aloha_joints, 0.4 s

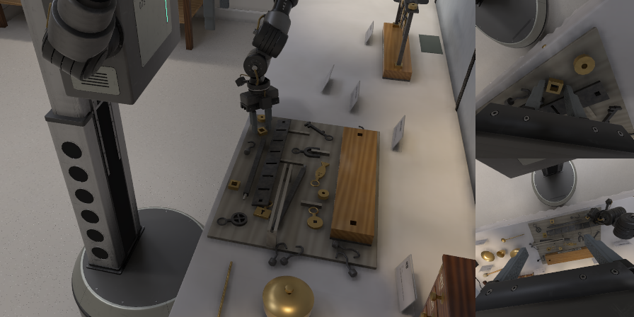R joints 150 15 -95 123 -59 52 -149, 310 -66 1229, 0 0 -100, 0 100 0, 110. L joints 84 28 -125 125 -50 -32 128, 381 167 771, 13 -16 -98, 76 65 0, 38. Torso joints 727. Base. Camera 578 -1038 1647, -17 75 -64, 97 23 1
[1.472, 0.484, -2.177, 2.183, -0.878, -0.565, 2.234, 0.35, 2.610, 0.257, -1.666, 2.149, -1.034, 0.912, -2.603, 1.00, 0.727, 0.000, 0.000, 0.000]

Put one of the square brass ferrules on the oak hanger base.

[1.438, 0.495, -2.145, 2.167, -0.898, -0.573, 2.214, 0.35, 2.610, 0.257, -1.666, 2.149, -1.034, 0.913, -2.603, 1.00, 0.727, 0.000, 0.000, 0.000]
